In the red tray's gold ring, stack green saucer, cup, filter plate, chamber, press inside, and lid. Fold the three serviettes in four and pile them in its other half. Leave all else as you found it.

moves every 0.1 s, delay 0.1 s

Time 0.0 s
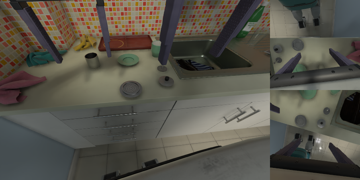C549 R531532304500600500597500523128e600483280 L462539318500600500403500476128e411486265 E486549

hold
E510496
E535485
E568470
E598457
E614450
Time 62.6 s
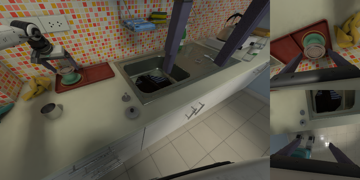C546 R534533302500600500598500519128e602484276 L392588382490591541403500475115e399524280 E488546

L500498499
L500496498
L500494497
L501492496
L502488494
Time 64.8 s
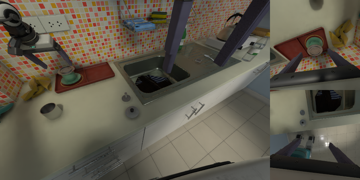C546 R534533302500600500598500519128e602484276 L394574369489591541403500475112e389512268 E488546

L506508460500499500497
L506509458500499500500
L506510458499499500497
L506510457e484499470
L506509457499499499497
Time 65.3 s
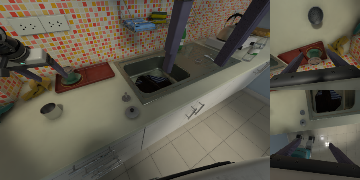C546 R534533302500600500598500519128e602484276 L397578346488590542404500473106e377510251 E488546

L506509458
L506510458499499500497e484516472
L506510458499498500500e486518473
L505509459499498500497
L505508463
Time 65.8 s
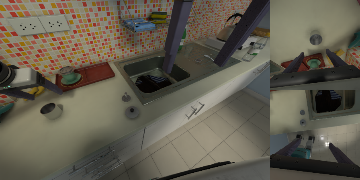C546 R534533302500600500598500519128e602484276 L400583323487590541404500470097e368516234 E488546

L504507469499500500497
L503506478
L502504486499500500497
L501501493
hold
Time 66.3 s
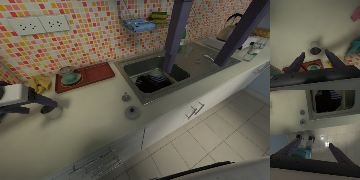C546 R534533302500600500598500519128e602484276 L402586310487590541405500470091e364522224 E488546

hold
hold
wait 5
L500502501
L499505502
L498508503
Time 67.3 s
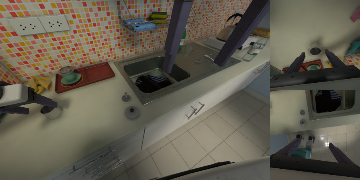C546 R534533302500600500598500519128e602484276 L402586310487591540405500470091e364522224 E488546

L498511505
L498514507
L497515507
L497515507
L497515507
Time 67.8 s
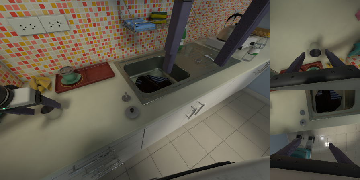C546 R534533302500600500598500519128e602484276 L401593313487591540405500470091e364523226 E488546

L498514506
L498511505
L499508504
L499506503
L499504502
